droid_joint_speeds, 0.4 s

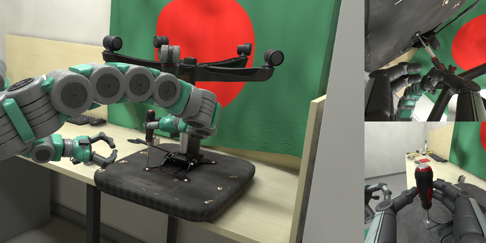R joints 41 21 -4 12 -105 -31 154, 781 -347 238, 41 88 -25, 90 -43 -1, 25, tips 0 -21 144, 12 21 146, -12 20 145. L joints -29 16 -13 30 6 -24 -113, 683 -266 156, 75 -65 -13, 57 53 63, 12, tips 0 15 129, 12 -14 130, -12 -14 130. Camera -406 -931 591, 90 36 -25, 39 -92 7

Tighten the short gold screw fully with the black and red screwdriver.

[-0.12, -0.15, 0.07, 0.24, 0.24, 0.18, -0.40, 0.92, 0.000, 0.000, 0.000, 0.000, 0.000, 0.000, 0.000, 0.000, 0.000, 0.00, 0.00, 0.00, 0.00, 0.00, 0.00, 0.00, 0.90, 0.000, 0.000, 0.000, 0.000, 0.000, 0.000, 0.000, 0.000, 0.000]
